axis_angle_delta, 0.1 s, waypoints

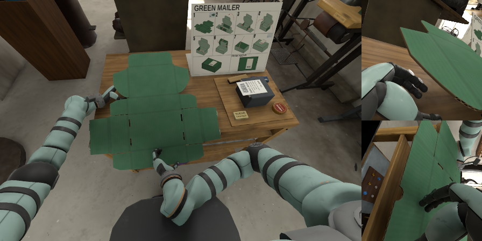R 339 1 -5, 56 -37 -74, 60 80 5, 68, tips 13 -1 105, 18 80 106, 4 80 105. L 647 151 22, -10 -94 -32, -99 12 -5, 37, tips 13 -15 105, 18 -65 105, 3 -64 105. Base. Head -8 46. Camera 204 -10 534, 48 -10 -87, -13 -99 4

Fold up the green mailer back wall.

right position: 1.0 0.2 2.6; rotation: -0.85 0.49 -0.19 0.2; gripper: 7.1; thumb: 0.0 -0.2 0.0; index: 0.1 0.1 0.0; middle: 0.0 0.1 0.0
left position: -0.1 -0.8 0.1; gripper: 3.8; thumb: 0.0 0.0 0.0; index: 0.0 0.0 0.1; middle: 0.0 -0.1 -0.1
base: 0.0 0.0 0.0
head: 0.1 0.0
